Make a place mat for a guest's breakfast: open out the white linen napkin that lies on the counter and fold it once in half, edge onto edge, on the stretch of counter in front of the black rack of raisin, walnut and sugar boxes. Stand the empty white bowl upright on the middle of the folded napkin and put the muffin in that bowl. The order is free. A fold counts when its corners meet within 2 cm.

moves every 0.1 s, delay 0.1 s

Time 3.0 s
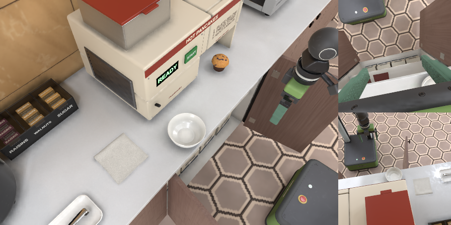C558 R590676361500600500434500425110e614609356

hold
R495500500500499501500
R488500499501497503494
R475499498502494506500
R462499497503490510494
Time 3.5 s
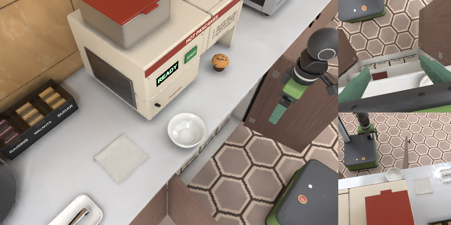C558 R586676361497600501436499423104e613609355

R447497496503487514500
R434494495505484517495
R424491494506482520500
R418487493507482522500
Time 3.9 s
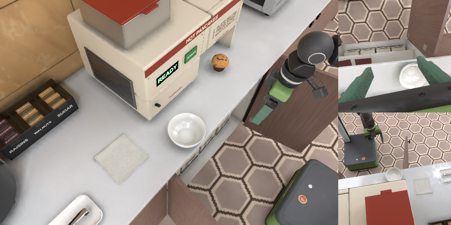C558 R565675360479598504451493413093e604609353

R416483493507482522500
R415479492508483523500
R416475493508485523500
R416472493508487524497
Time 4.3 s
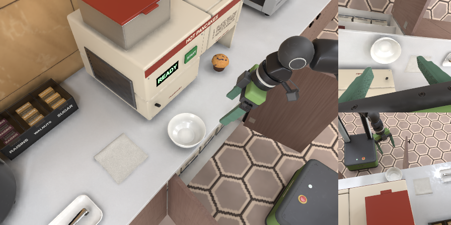C558 R537668357454589505472491404093e592609350

R418468494507488524500
R419465494507488524500
R421462494507489524500
R421460494506491524500
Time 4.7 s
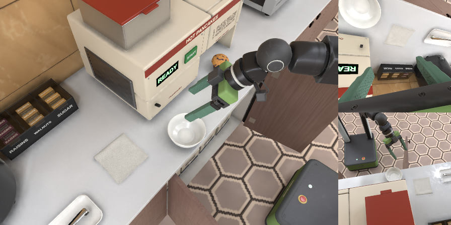C558 R512659355434575504486494401090e583609349

R421459494505492523500
R420460495504492521500
R421464495503493519500
R422467495503494516500
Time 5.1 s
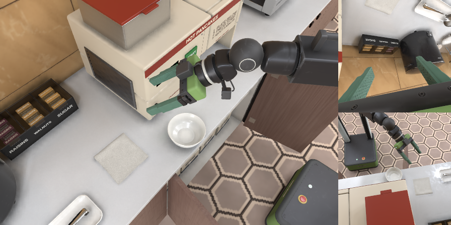C558 R485647353417556501498498400090e568609349

R429472496502495514500
R438477496501495511500
R452483498500496508500
R465488498500497505500
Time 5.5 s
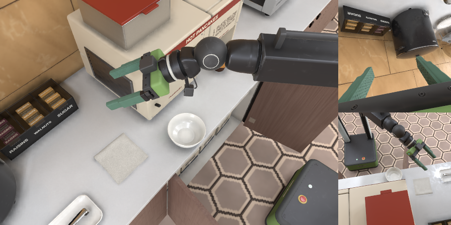C558 R461638351410544496504500400090e548609351

R479493499
R490496499500499502500
hold
hold
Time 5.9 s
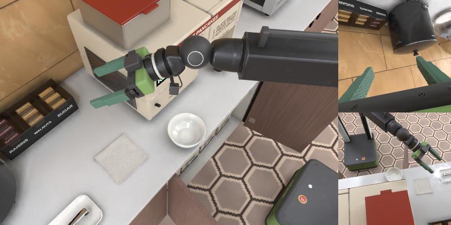C558 R454636351409540494506500400090e540609352

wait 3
R500503501e500503500
R500507500e500507500
R500512500e500512500
R500516500e500516500
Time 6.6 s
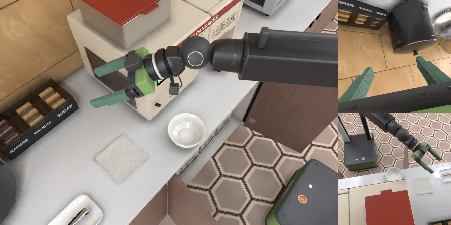C558 R454637351409540494506500400090e540611352

R500520500e500520500
R500524500e500523500
R500527500e499526500
R500531500e499527500
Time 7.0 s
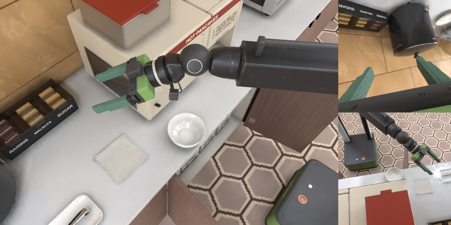C558 R454644351408540494506500400090e540619352

R500534500e498528500
R500535500e497528500
R500532500e498528500
R500531500e499528500
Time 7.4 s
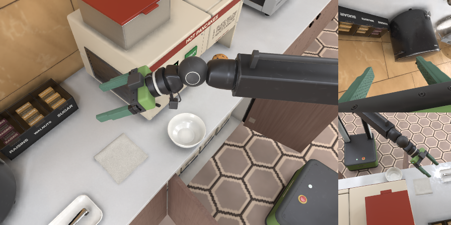C558 R454654351409541494506500400090e540626352

R500531500e499528500
R500531500e499528500
R500531500e499528500
R500530500e499528500
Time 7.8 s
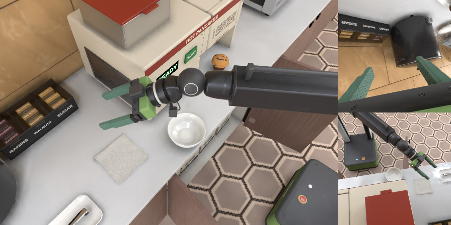C558 R454664351409541494506500400090e540636352

R500530500e499528500
R500531501e499528500
R500531501e499528500
R500531501e499528500
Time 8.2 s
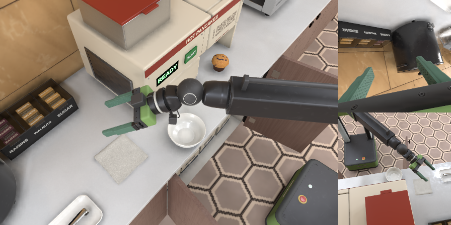C558 R454674351409541494506500400090e540646352

R500530500e500528500
R500530500e500528500
R500531500e499528500
R500531500e499528500
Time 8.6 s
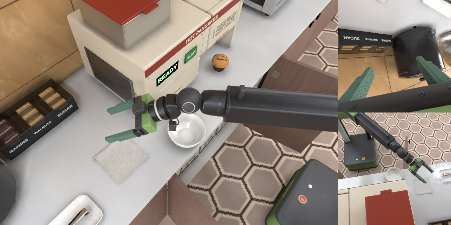C558 R454684351409541494506500400090e540656352

R500531500e499528500
R500531500e499528500
R500531500e499528500
R500531500e499528500
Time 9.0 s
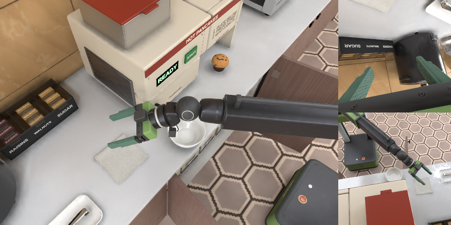C558 R454694351409542494506500400090e540666352

R500530500e500528500
R500531500e499528500
R500530500e500528500
R500530500e499528500
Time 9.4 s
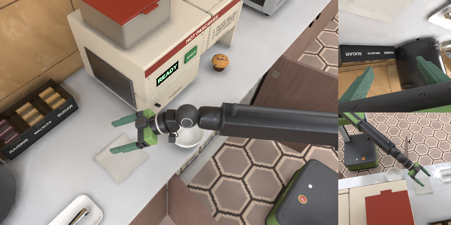C558 R454704351409542494506500400090e540676352

R500530500e500528500
R500531500e499528500
R500531500e499528500
R500530500e499528500
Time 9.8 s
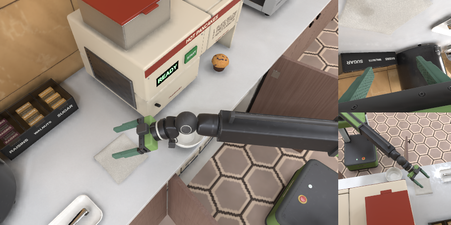C558 R454715351409541494506500400090e540689352

R500530500e500528500
R500529500e500528500
R500528500e500528500
R500525500e501528500
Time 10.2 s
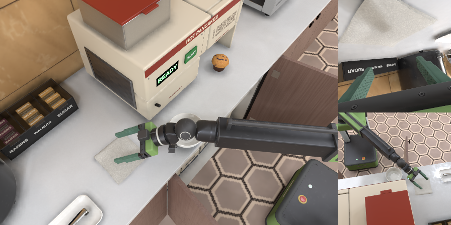C558 R454725351409541494506500400090e540699352

R500520500e501523500
R500515501e500517500
R500510501e500511500
R500506500e500506500
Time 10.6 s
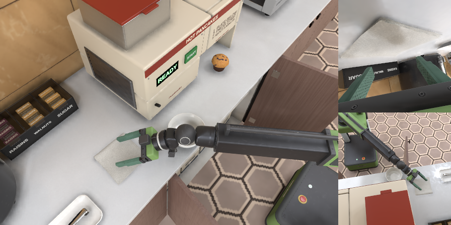C558 R454732351408540494506500400090e540706352

R500503500
hold
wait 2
R500502500500500499500
R500504500500500498500
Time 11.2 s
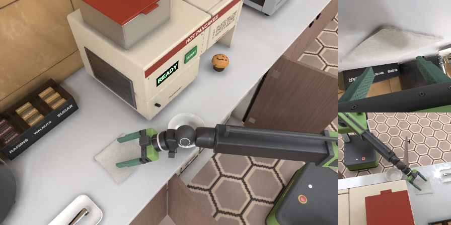C558 R454733351409540494506500400090e540706352

R499506500500500497500
R499507500500500497500
R499507500500500497500
R500506500500500497500
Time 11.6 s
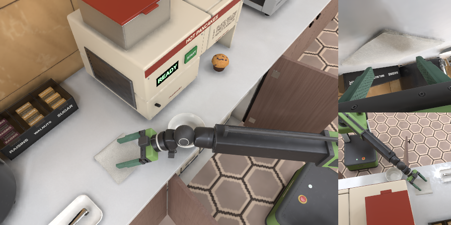C558 R454735351410543494506500400090e539706352

R500506500500500497500
R500506500501500497500
R500507500501500497500
R500507500500500497500
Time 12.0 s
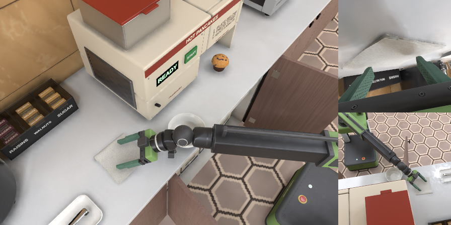C558 R454737351411546495506500400090e538706352

R500506500500500497500
R500506500500500497500
R500507500500500497500
R499507500500500497500
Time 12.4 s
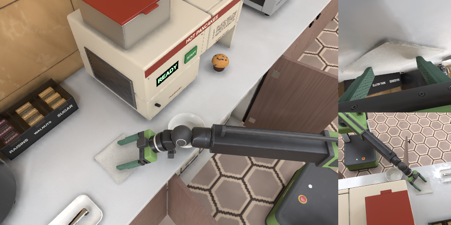C558 R454739351413549495506500400090e537706352

R500500500500500500500
R500500500500500501500
hold
hold
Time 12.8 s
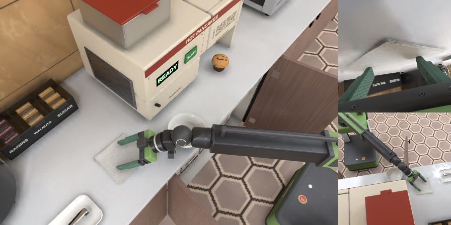C558 R454739351413549495506500400090e537706352

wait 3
R500501500
R505501497500503499500
R511501493500507499500
R519501488500511499500
R525501485500513499500
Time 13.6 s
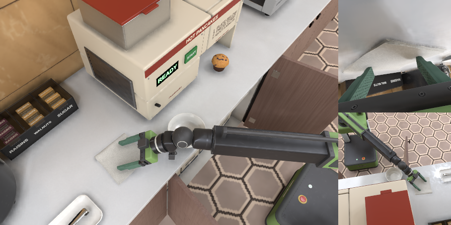C558 R456739350413549499501500400090e540706347

R529501485500514499500
R531501485500514500500
R532501487500513500500
R532501487500513500500
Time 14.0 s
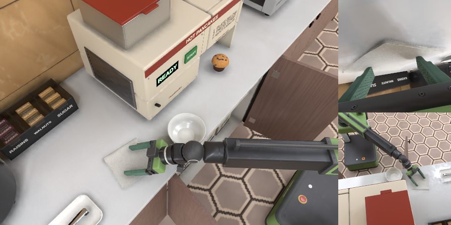C558 R464739345413549511487500401090e547706337

R533501490500512500500
R532501490500511500500
R529501493500509500500
R523501494500507499500
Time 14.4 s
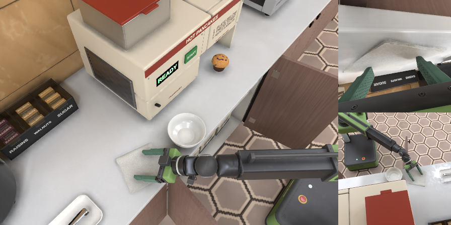C558 R476739342416549523474500404090e557706327

R514501497
hold
hold
hold
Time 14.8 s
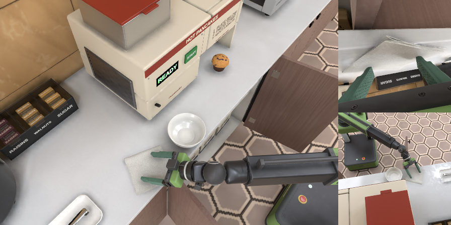C558 R482739340417549528468500405090e562706323

R499493499501500503500
R498484495502499507490
R491477482503493510490
R484477467503486510460
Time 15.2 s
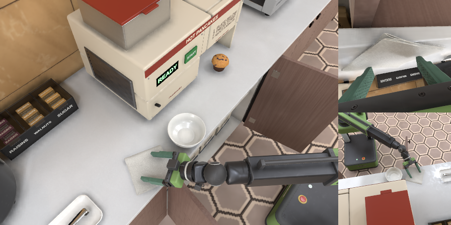C558 R481737340416546529468500405086e563706322

R478487457502481506460
R477498456500480501460
R481508465499485496470
R488513478499491494500
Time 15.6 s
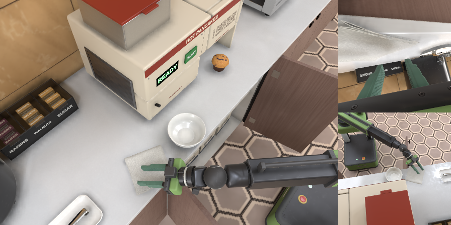C558 R475732327409539513486500401037e561706320

R494511489499495495500
R498507496
hold
R500501500500500499500
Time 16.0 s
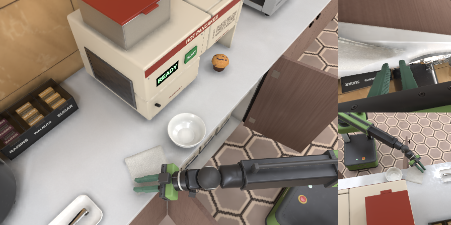C558 R472736321410544505494500400022e557706319

hold
hold
hold
R500504499500500498500
R499507499500500496500
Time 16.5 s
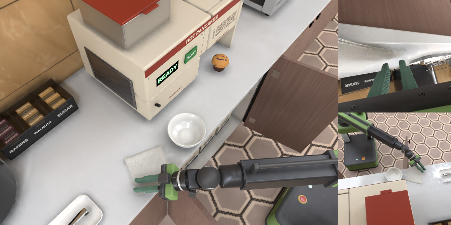C558 R472736321411544505494500400022e557706319

R499509499500500496500
R500508500500500496500
R500505500
R500503500500500498478
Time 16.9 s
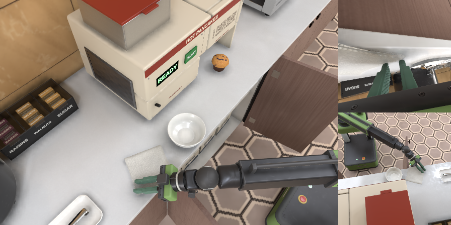C558 R472739321413548505494500400022e555706319

hold
hold
hold
hold
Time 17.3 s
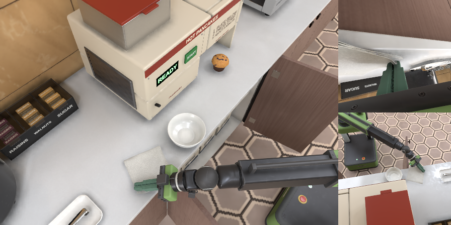C558 R472739321413549505494500400002e555706319

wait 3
R500500501500501500500
R499495503500501502500
R497489506500500505500
R496482511500500509500
R495477514501500511500
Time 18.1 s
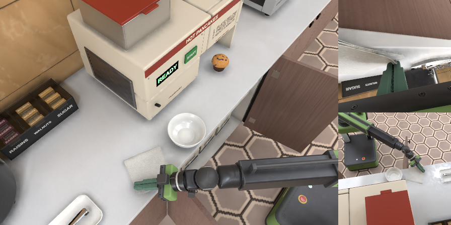C558 R471737322411546506494500400002e556706320

R493473519501501512500
R491472523501501513500
R487471530501501513500
R485472537501502512500
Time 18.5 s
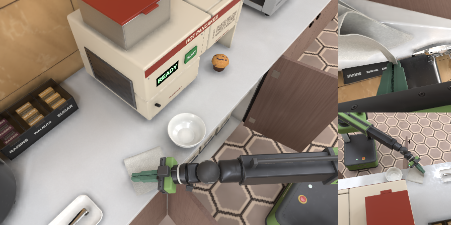C558 R469728329406533507493500400002e557706326

R482475543501502511500
R480480547501502509500
R478488551500503505500
R478496552500503502500
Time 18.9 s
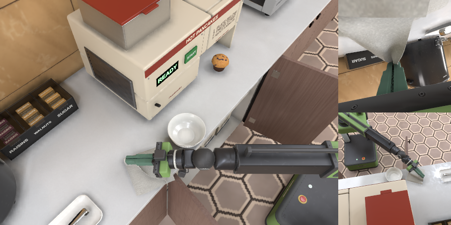C558 R462721343403521509491500400002e552706338

R478505551500503498500
R478513550500502494500
R480521545499502491500
R482526540498502489500
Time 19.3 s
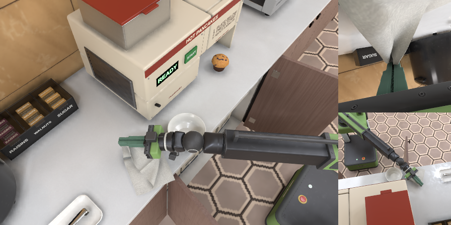C558 R455723361404524512488500401002e543706352

R485527532498502488500
R488527526498501488500
R491524519499501489500
R493521516499501490500
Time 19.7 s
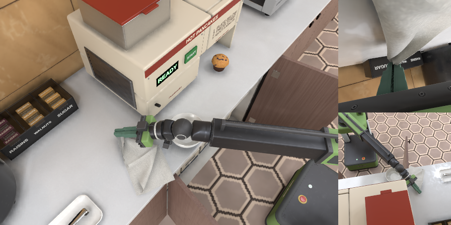C558 R450731372408538513486500401002e535706360

R494517512499501492500
R496514509499501493500
hold
R499504502
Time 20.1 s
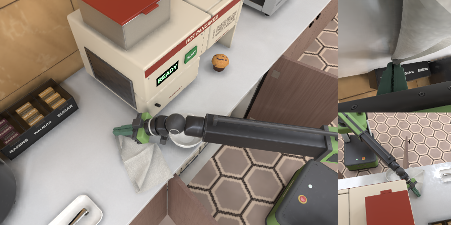C558 R448737376412545513485500401002e531706363

hold
hold
hold
R500500500500500500518
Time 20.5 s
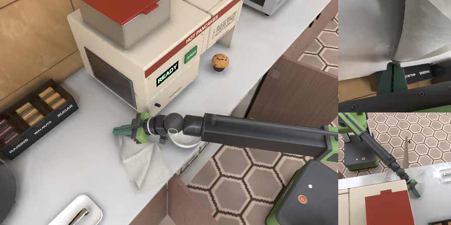C558 R447738376413547513485500401002e531706363

hold
hold
hold
R500499500
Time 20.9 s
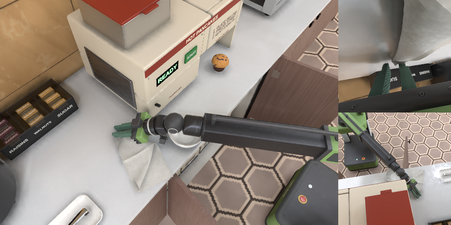C558 R447738376413547513485500401020e531706363

R501493499500500503500
R503486497501500507508
R508478493502500510500
R514475487502501511528
R523476478502502511500
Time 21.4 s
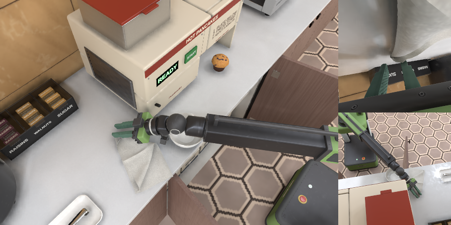C558 R448734375410541514485500401028e533706362

R532480469501504509539
R540485460501506507500
R545490454501507504500
R548496452500507502500
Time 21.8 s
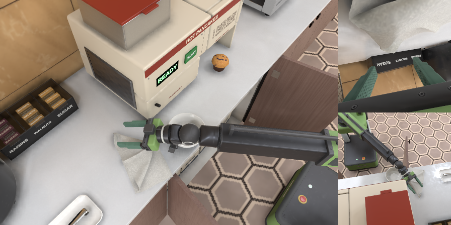C558 R458727366407531518481500402081e546706351

R548501452500507500500
R545506455499507497500
R540511459499507495500
R532516468498505493500
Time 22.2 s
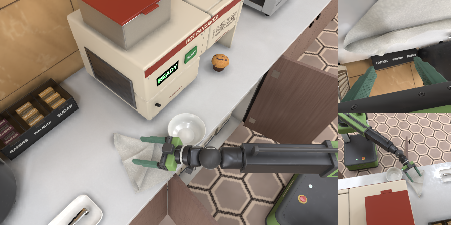C558 R475727349408530526473500404081e561706332

R524520476497503491500
R514522486497501491500
R507521492497500491500
R502518496497500492500
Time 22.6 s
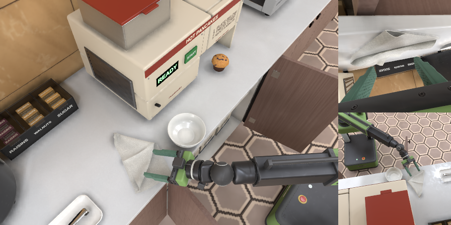C558 R484732340413539529468500405081e568706322

R501515498497500493500
R500512500498500494500
R499509500
R494506496499497497500
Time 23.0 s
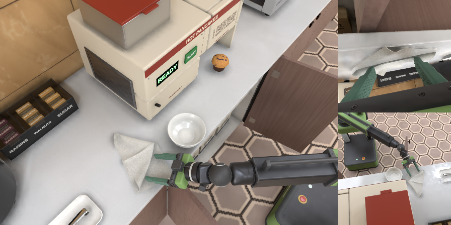C558 R485738339416547528468500405081e566706322

R489503490499493498500
R484501486500490499500
R482501483500488500500
R480501481500487500500
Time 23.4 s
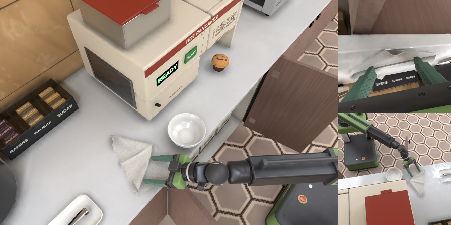C558 R482739336416549522474500403081e563706323

R480501481500487500500
R480501481500486500500
R480501481500486500500
R480501481500486500500
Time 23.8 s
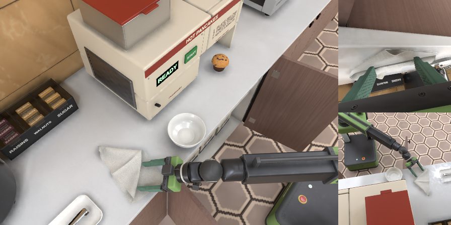C558 R476739330413549509489500401081e558706325

R481501480500486500500
R481501480500485500500
R481501480500485500500
R482501480500486500500
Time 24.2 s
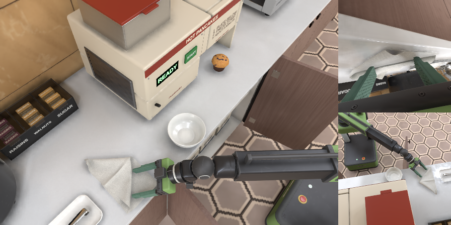C558 R468739322413549493508500400081e550706328

R484501480500489500500
R491501482500498499500
R499501486500507500500
R503501490
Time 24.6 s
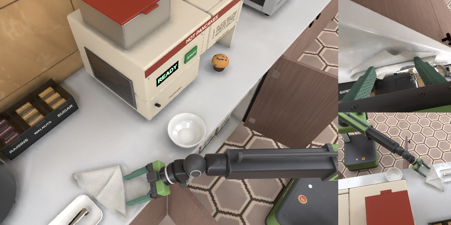C558 R464739317414549484518500402081e546706328

R502501495500505500500
hold
hold
hold
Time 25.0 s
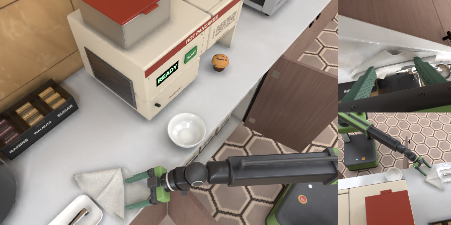C558 R465739314413549490511500401081e548706322

R500495499500500503500
R500487498499500506490
R499478494499498510490
R497474488498495512460
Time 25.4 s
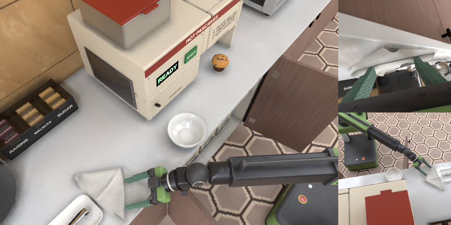C558 R465737314411545490511500401074e548706322

R492476474498488511460
R488481462498481508460
R486492458499478504470
R486502460500479499500
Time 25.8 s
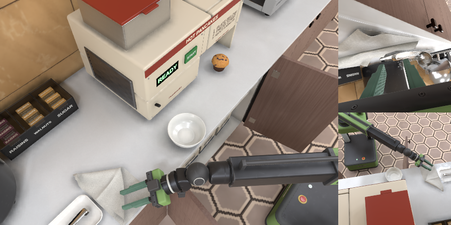C558 R461730303410535473529500404024e546706322

R490509471502485496500
R494512482502491495500
R498510492502496496500
hold
